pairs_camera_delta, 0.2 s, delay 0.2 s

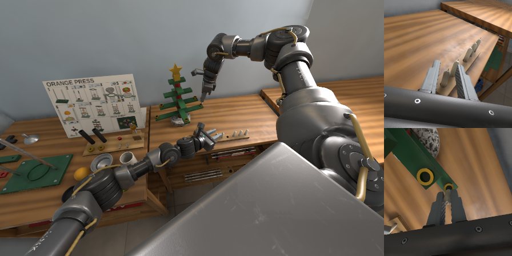R 62 -172 756, -21 62 76, 9 -76 65, 11. L 127 28 665, 73 -27 63, 64 59 -49, 28. Camera 592, 0 -65 -76

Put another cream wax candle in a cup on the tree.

R: position x=-3 y=+5 z=+8 rotation rx=+0.1 ry=+0.2 rz=-0.2 grip=-4 | L: position x=+1 y=+16 z=+19 grip=-21
